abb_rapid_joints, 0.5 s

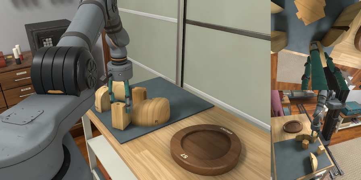R joints -41 -9 62 74 -13 50 -25, 467 458 97, 0 0 -100, 88 -47 0, 63. Torso joints 909. Base. Camera 83 -356 612, 43 79 -44, 86 -50 -5
MoveAbsJ [-41.3,-9.4,62.4,74.4,-12.9,50.2,-24.6], vmax, fine, tool0;
g_MoveTo 62.7;
Set_torso [909.5];
Set_base [0.0,0.0,0.0];

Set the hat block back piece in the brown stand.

MoveAbsJ [-42.9,-6.2,48.3,73.9,-18.0,68.2,-6.4], vmax, fine, tool0;
g_MoveTo 53.0;
